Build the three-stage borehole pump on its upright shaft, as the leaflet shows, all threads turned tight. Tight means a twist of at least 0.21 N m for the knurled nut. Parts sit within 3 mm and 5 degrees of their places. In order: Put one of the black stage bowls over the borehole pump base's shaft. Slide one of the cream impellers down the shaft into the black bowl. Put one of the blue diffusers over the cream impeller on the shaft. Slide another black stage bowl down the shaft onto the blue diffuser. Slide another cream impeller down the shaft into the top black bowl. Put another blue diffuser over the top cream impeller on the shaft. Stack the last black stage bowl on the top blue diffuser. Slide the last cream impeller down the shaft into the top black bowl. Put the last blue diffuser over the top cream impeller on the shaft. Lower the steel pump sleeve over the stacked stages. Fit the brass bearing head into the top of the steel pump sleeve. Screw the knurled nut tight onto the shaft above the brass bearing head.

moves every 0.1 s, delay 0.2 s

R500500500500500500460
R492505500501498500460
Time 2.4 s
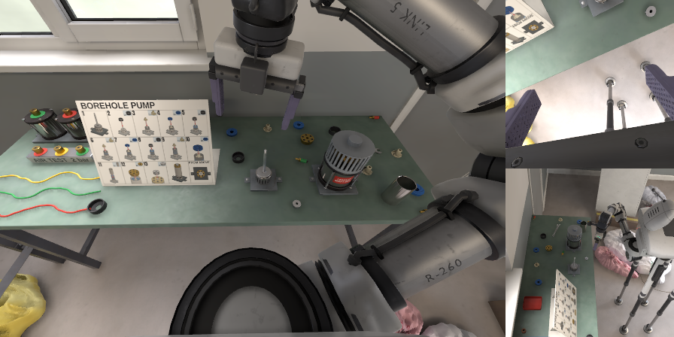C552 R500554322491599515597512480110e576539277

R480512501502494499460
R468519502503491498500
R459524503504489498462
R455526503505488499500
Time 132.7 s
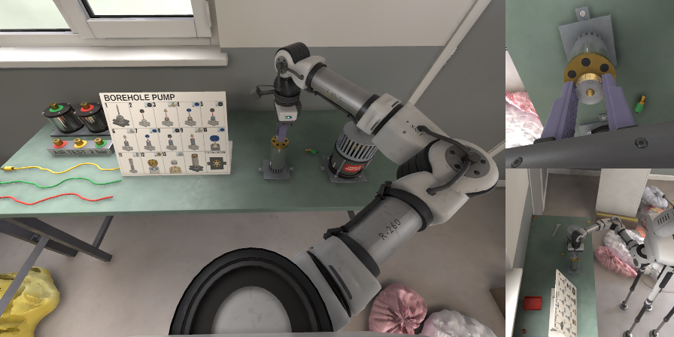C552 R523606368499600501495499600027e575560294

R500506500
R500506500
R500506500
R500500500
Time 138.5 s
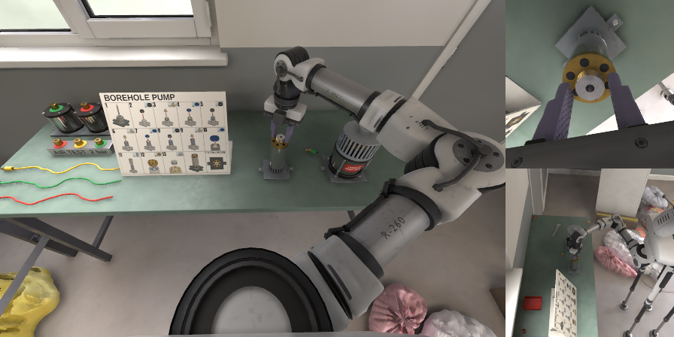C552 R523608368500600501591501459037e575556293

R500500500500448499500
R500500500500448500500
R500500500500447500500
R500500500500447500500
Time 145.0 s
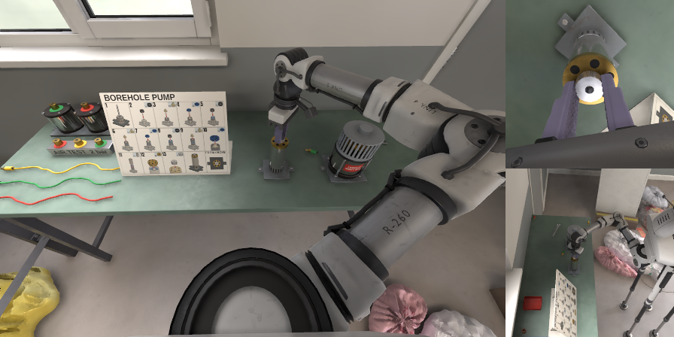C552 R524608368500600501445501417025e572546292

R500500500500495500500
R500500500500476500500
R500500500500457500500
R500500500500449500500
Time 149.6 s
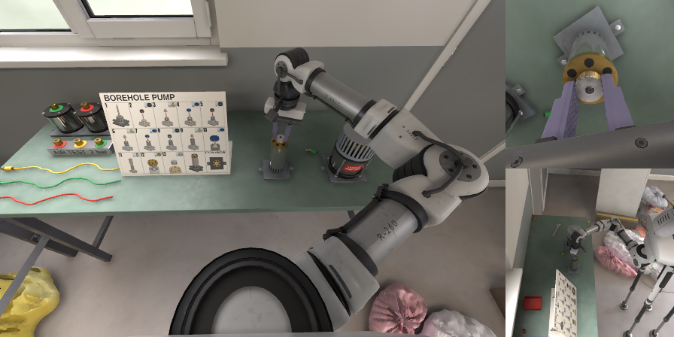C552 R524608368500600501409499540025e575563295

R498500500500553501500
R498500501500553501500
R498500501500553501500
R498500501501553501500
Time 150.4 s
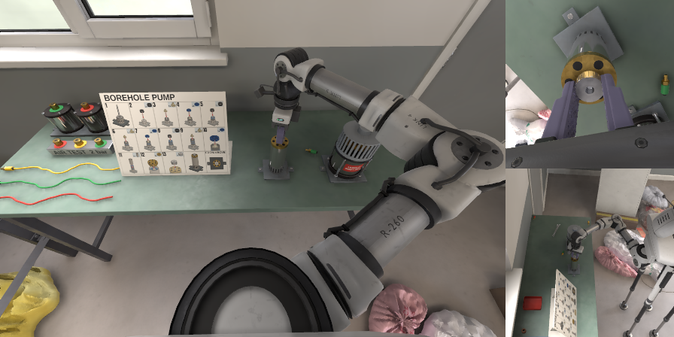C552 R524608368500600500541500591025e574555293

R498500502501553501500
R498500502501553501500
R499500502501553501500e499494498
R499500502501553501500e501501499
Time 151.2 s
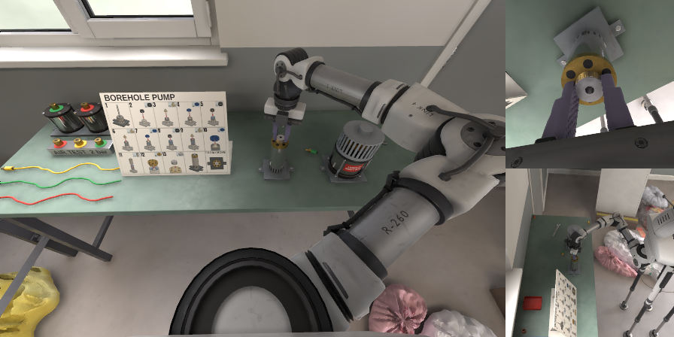C552 R524609368500600500591500459025e572547292

R499500502501553501500e500499499
R499500501501553500500e502504499
R500500501501553500500
R500500501501553500500
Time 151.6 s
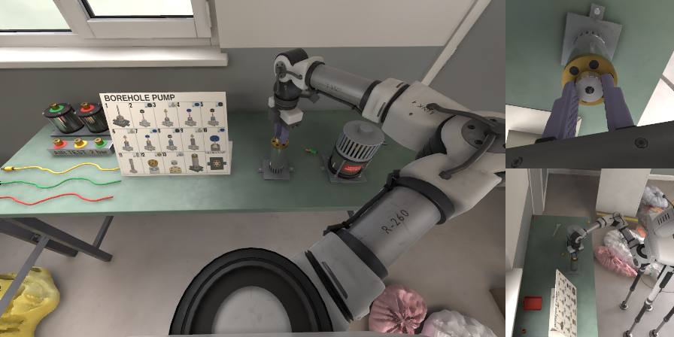C552 R524609368500600500536500407025e572547292

R500500501501553500500
R499500501501540500500
R499500501501518500500
R499500501501504500500
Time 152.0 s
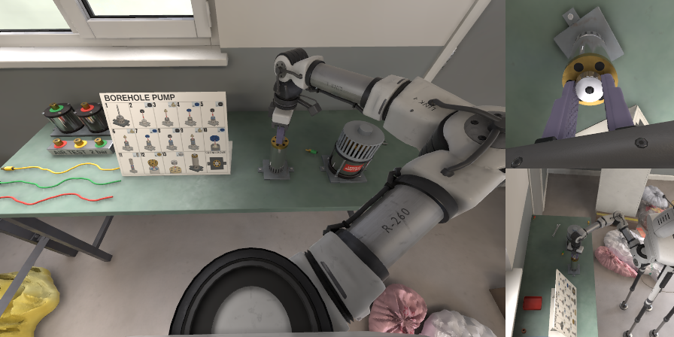C552 R524609368500600500459500409025e571544292

hold
R500500501501500500512
hold
hold
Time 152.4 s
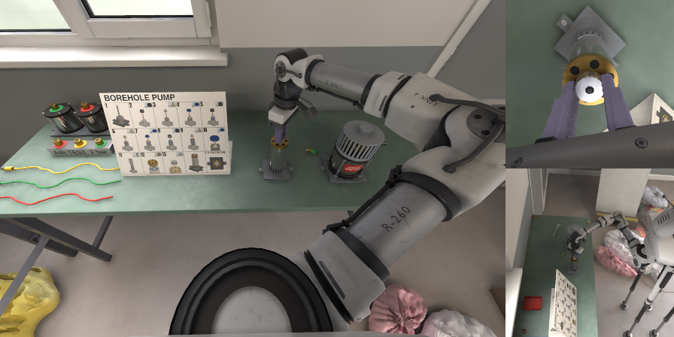C552 R524609368500600500444500417025e571542291

R499500501501499500500
hold
hold
R501500499
R501500499500486500500
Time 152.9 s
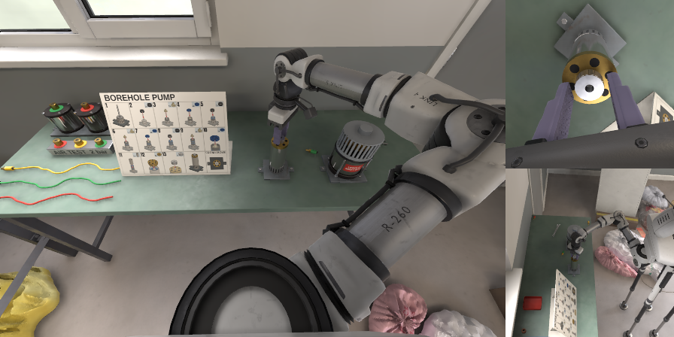C552 R523609369500600501445500417037e571542291

R500500500500465500500e505513502
R500500500500452500500
R500500500500448499500
R500500500500447499500
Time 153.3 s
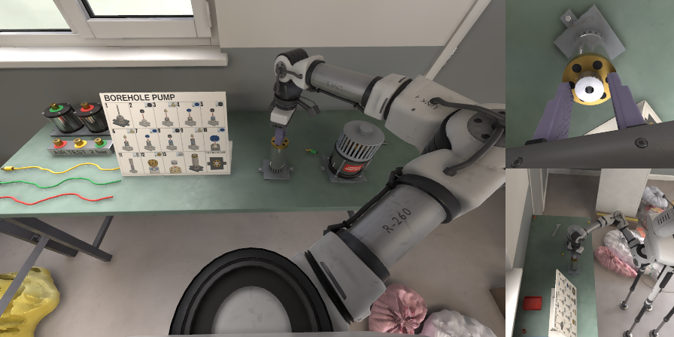C552 R524609368499600501466500406037e572545291

R500500500500447500500
R500501500500448500500
R500500500501448500500
R499500500501447500500e503515502
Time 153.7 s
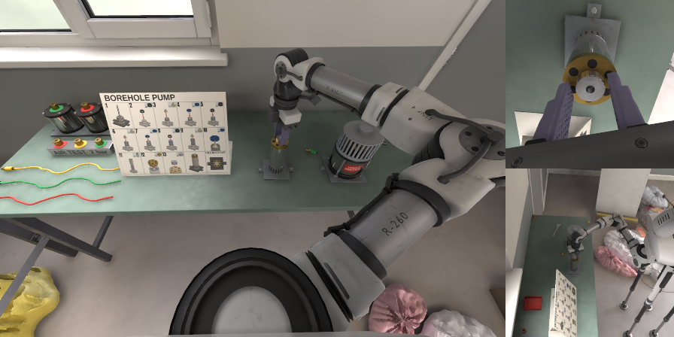C552 R523609368499600500542501409037e574551292

R500500500500447499500
R500500500500448499500
R500500500500448499500
R500500500500447500500
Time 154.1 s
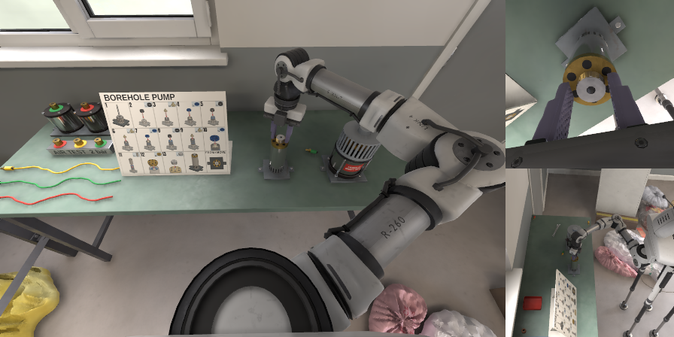C552 R523608368499600501594501466037e575556293

R500500500500447500500
R501500500500448500500
R500500500500448499500
R500500500501447499500
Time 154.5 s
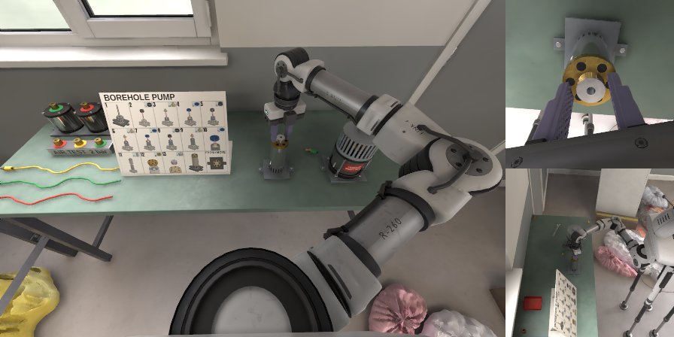C552 R523608368499600501591500542037e575560294

R500501500500447500500
R501500500500448500500
R500500500500448500500e500511503
R499500500500447500500
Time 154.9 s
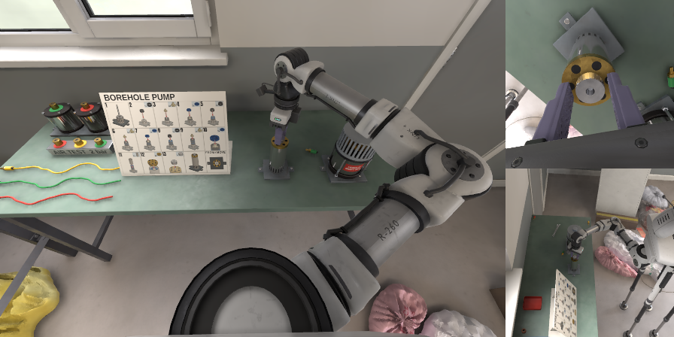C552 R523609368500600501534499594037e576563295

R500500500500447499500e499494500
R500500500500447499500
R500500500500447500500
R500501500500447500500
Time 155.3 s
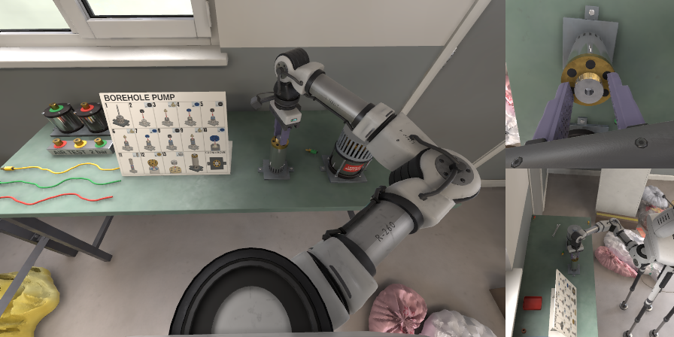C552 R523609368499600501458499591037e575565295

R500500500500448499500
R500499500500448499500
R500500501500448500500
R500501500500461500500
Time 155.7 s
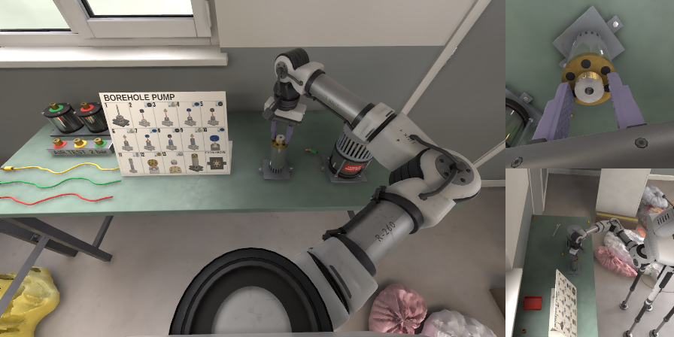C552 R523609368500600501406500534037e575566296

R500500500500482500500
hold
R500500500500500500500
R500500500500500500463
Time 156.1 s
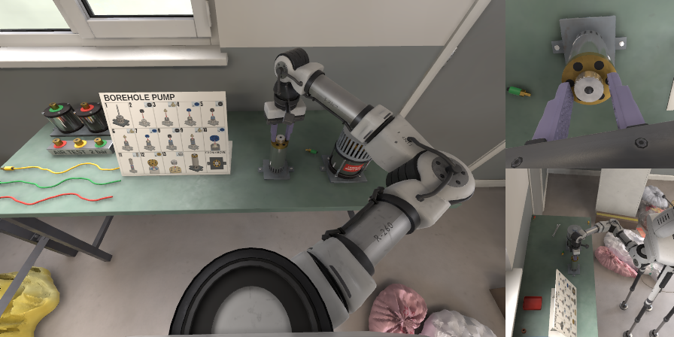C552 R523609368499600501402500480037e575568296

hold
R500500500
hold
hold
hold
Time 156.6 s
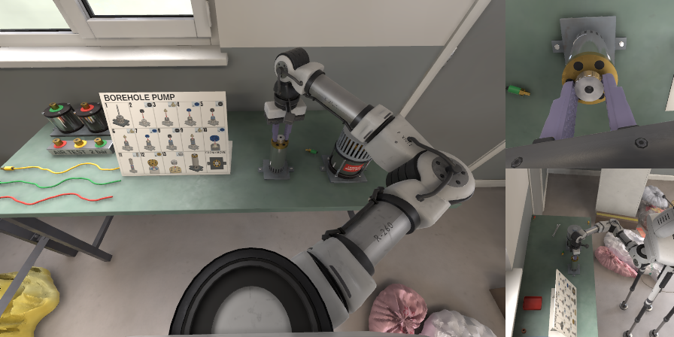C552 R524608368499600501402500480025e575568296

hold
R499500500500514500500e501488496
R500500500500535500500e499477496
R500500500500548500500
R500500500500552501500
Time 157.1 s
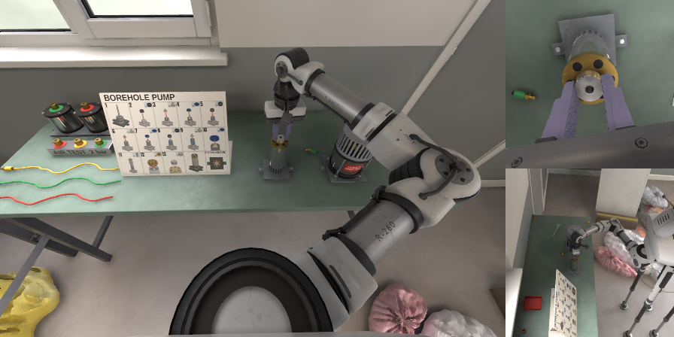C552 R523609368500600501400500495025e575566296

R499500500500552501500
R499500500500552501500
R499500500500553501500
R499500500500553501500
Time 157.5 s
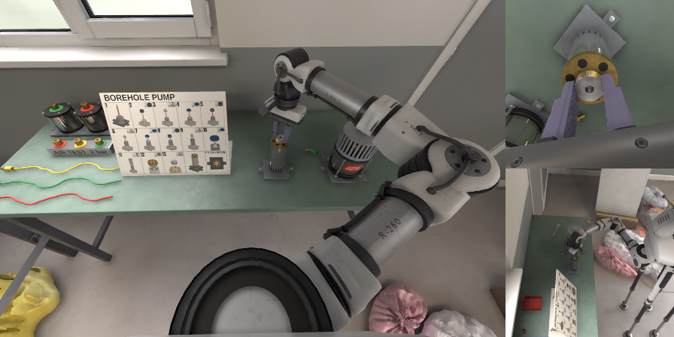C552 R524609368500600501425500566025e575560294

R499500500500552501500
R499500500501552501500
R498500500501553501500e500495498
R498500500501553501500
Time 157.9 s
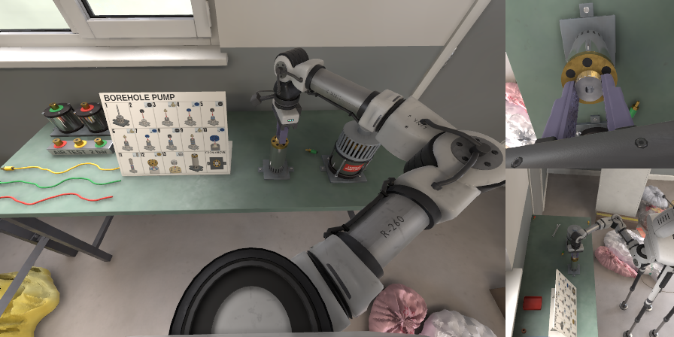C552 R524609368500600500493500600025e574556293

R498500501501552501500
R498500501501552501500
R498500501501553501500
R498500501501553501500
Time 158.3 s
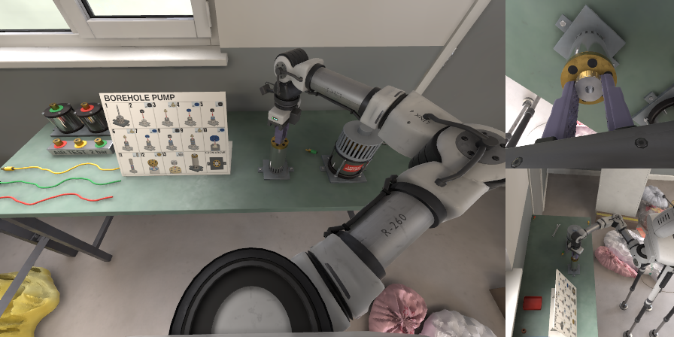C552 R524609368500600500566500576025e574552293

R498500501501552501500
R498500501501552501500e499495498
R499500501501553501500e503508500
R499500501501553501500e502507501
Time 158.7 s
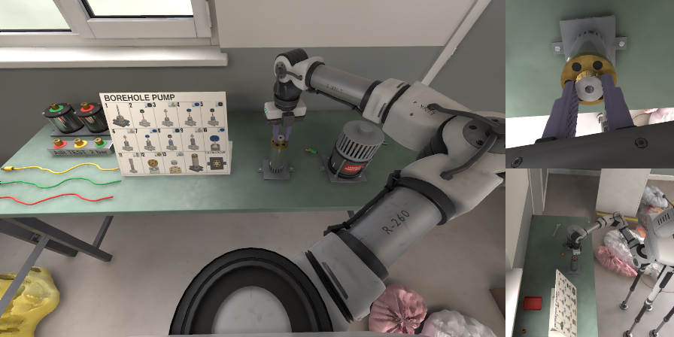C552 R524609368500600500600500507025e572547292

R499500501501552501500
R499500501501552501500e501502500
R499500501501553501500e502505500
R499500501501553501500
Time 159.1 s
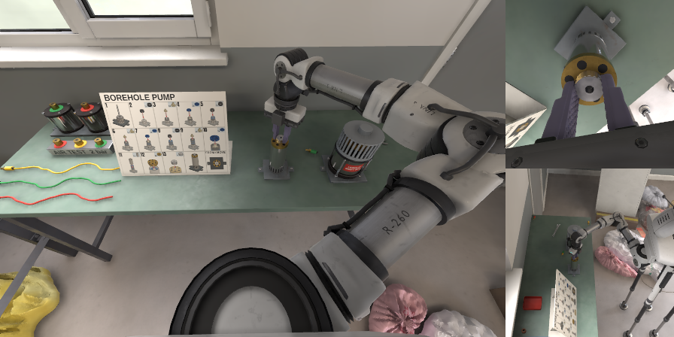C552 R524609368500600500576500435025e573547292

R499500501501553501500e501502500
R500500501501552501500e502505500
R500500501501552501500
R500500501501553501500
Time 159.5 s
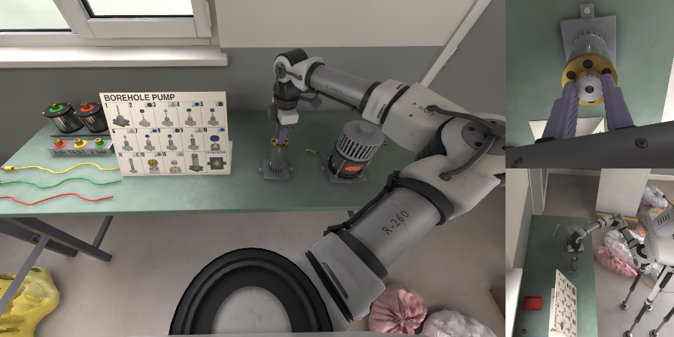C552 R523609368500600500507500400025e573548292

R500500501500539501500
R500500500500518500500
hold
hold
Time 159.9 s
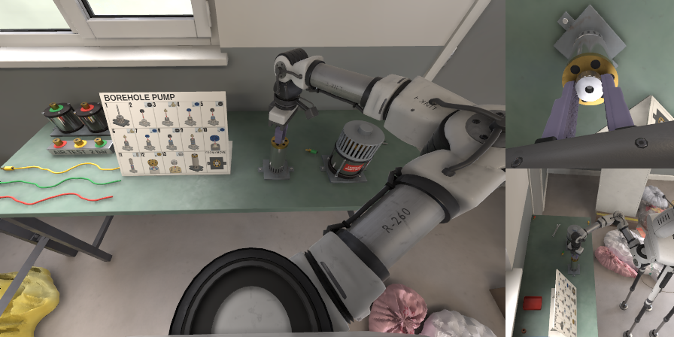C552 R524609368500600501446500416025e572544292

R499500500500500500512
hold
hold
hold
hold
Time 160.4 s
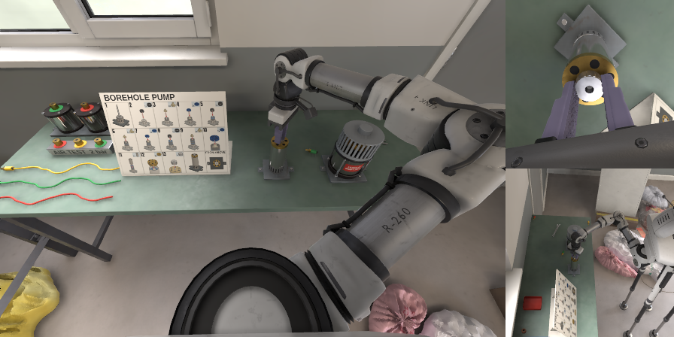C552 R523609368500600501445500416026e571544291

R501500500500486500500
R501500500500465500500
R501500500500452500500
R500500500500448500500
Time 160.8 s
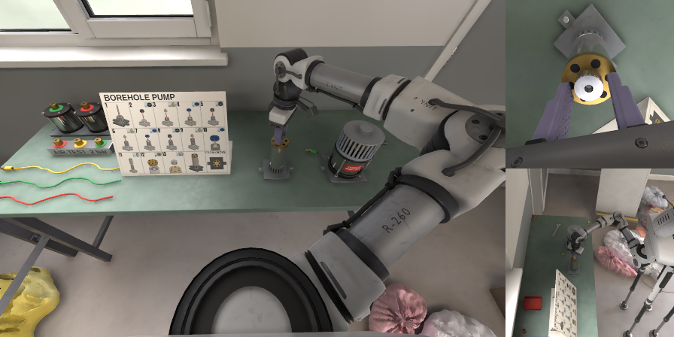C552 R523609368500600501458500409037e572544292

R500500500501447499500e505517503
R500501500501447499500
R500501500500448500500
R500500500500448500500
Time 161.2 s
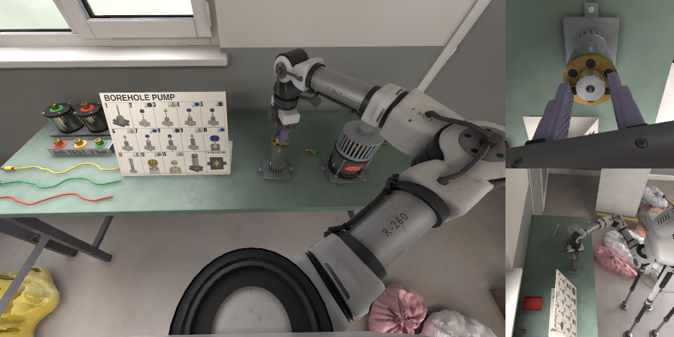C552 R523609368500600501534501406037e574551292

R500500500500447499500
R500500500500447499500
R500500500500448499500
R500500500500448500500
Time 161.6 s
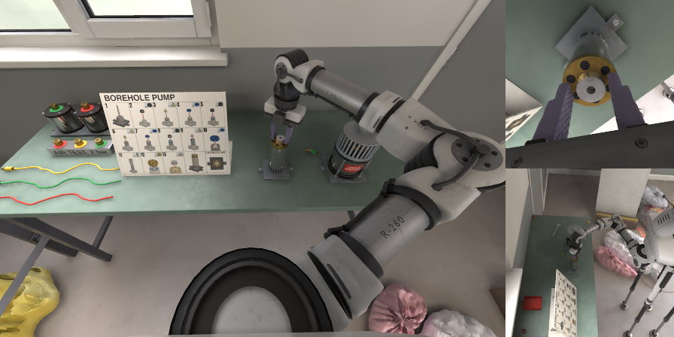C552 R523609368500600501591501458037e575556293

R500500500500447500500
R500500500500447500500
R500500500500448500500e501512502
R500500500501448499500
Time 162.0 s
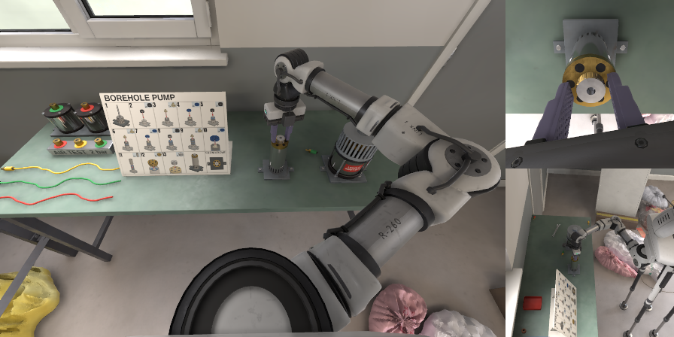C552 R523609368499600501594500534037e575560294

R500501500501447500500
R501500500500447500500
R501500500500448499500
R500500500500447499500
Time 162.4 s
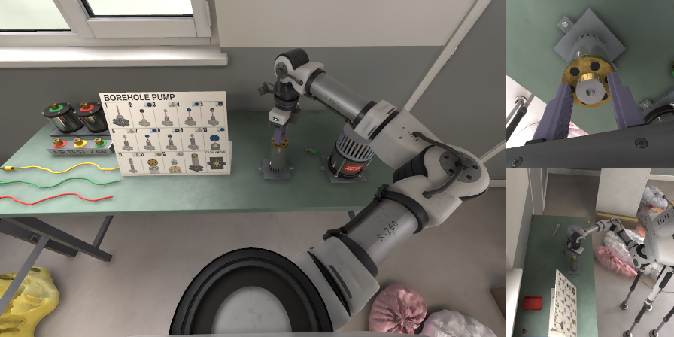C552 R523609368499600501543499590037e576564295

R499500500500447499500e500499500
R500500500500448500500e500492498
R500500500500448500500
R500500500500447500500
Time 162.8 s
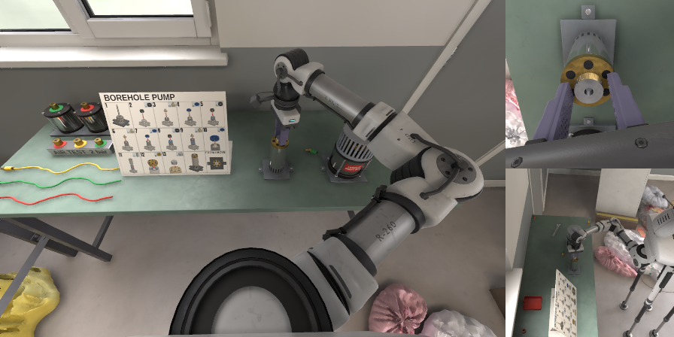C552 R523609368500600501466499594037e576565295

R500500500500447499500
R500500500500447499500
R500500500500447500500e499494500
R500500500500448500500
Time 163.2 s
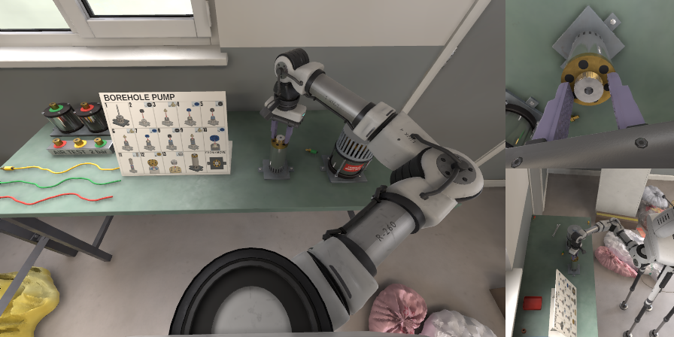C552 R523609368500600501410499543037e576566295

R500500500500461499500
R500500500500482500500e500499500
R500500500
hold
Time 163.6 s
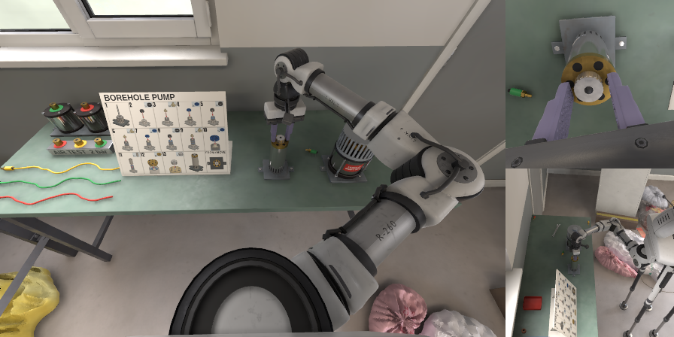C552 R523609368500600501402500480037e575565295

R500500500500500500463
R500500500
hold
hold
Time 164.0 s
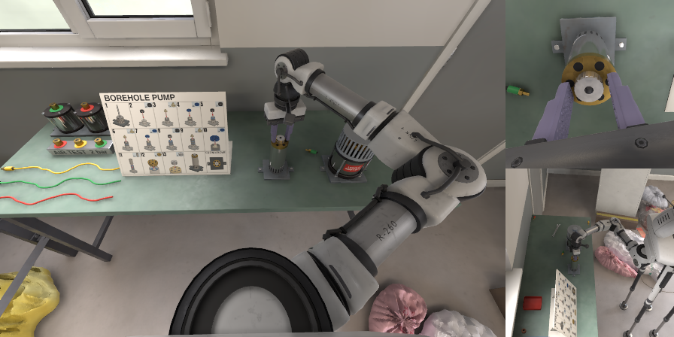C552 R523609368499600500402500479037e576564295

hold
R499500500500514500500
R499500500500536500500
R499500500500550500500
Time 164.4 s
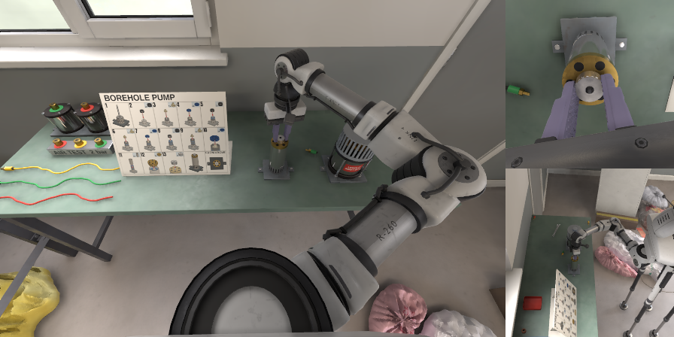C552 R524609368500600501402500481025e576564295

R499500500500554501500
R499500500500555501500
R499500500500555501500
R499500500500555501500
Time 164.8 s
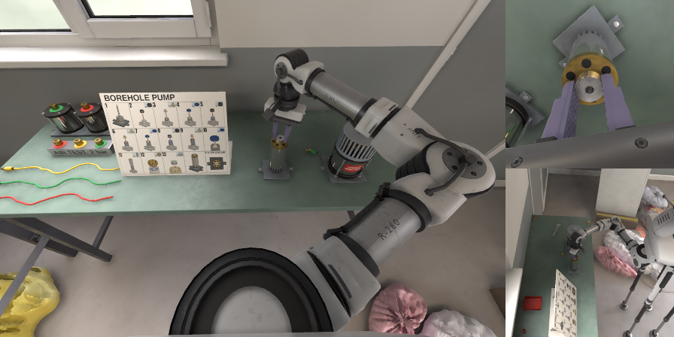C552 R524609368500600501414500551025e575562295

R499500500500555501500
R499500500501555501500
R498500500501554501500
R498500500501554501500
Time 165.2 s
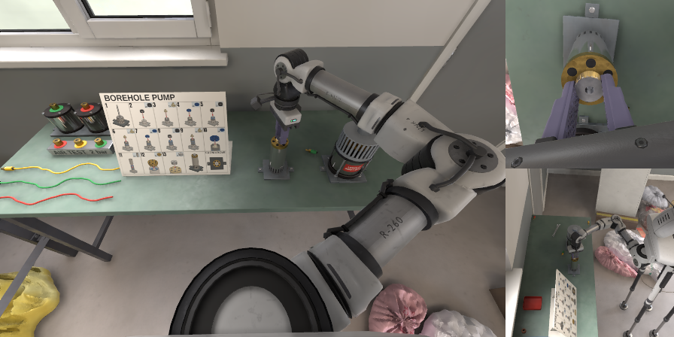C552 R524609368500600500478500598025e575557294

R498500501501555501500
R498500501501555501500
R498500501501555501500
R498500501501555501500
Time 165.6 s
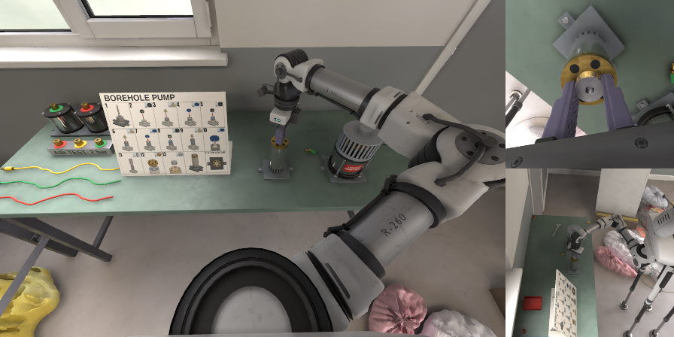C552 R524609368500600500556500583025e574552293

R498500501501554501500e498493498
R499500501501554501500e500500499
R499500501501555501500
R499500501501555501500e501503501
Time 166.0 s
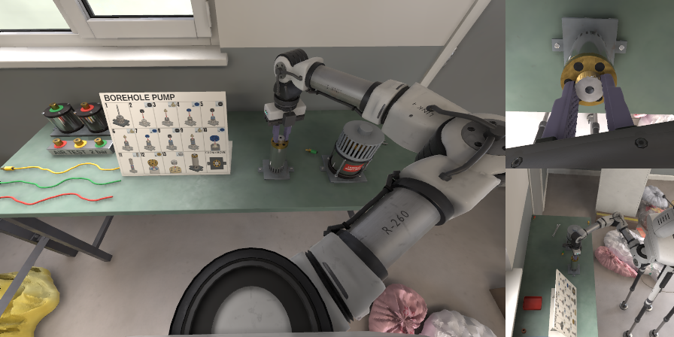C552 R524609368500600500598500517025e573547292

R499500501501555501500e502504500
R499500501501554501500
R499500501501554501500e500501500
R499500501501551501500e502505500
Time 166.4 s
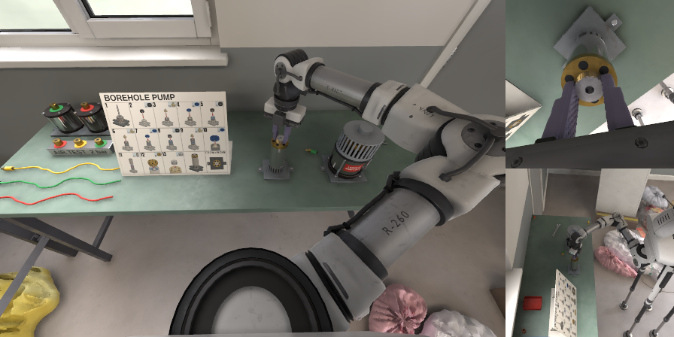C552 R524609368500600500580500440025e573548292

R499500501501545501500
R499500501501537501500
R499500501501529501500e502505500
R500500501500522501500e504513502
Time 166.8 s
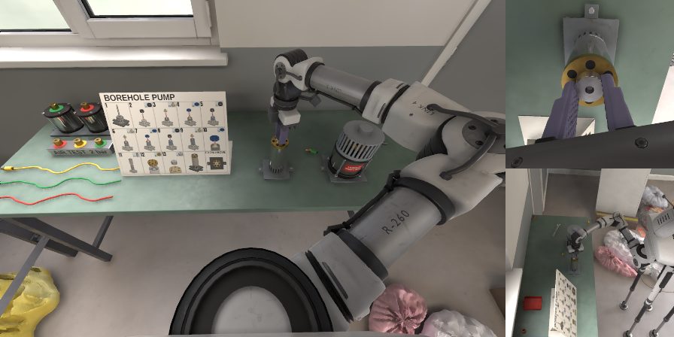C552 R523609368500600500522500402025e572547292

R500500501500517501500
R500500501500511500500
hold
hold
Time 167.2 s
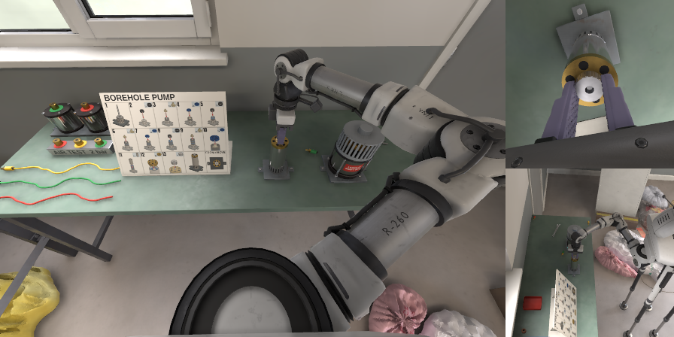C552 R523609368499600500494500400025e573549292

R500500501501502500525
hold
hold
hold
hold
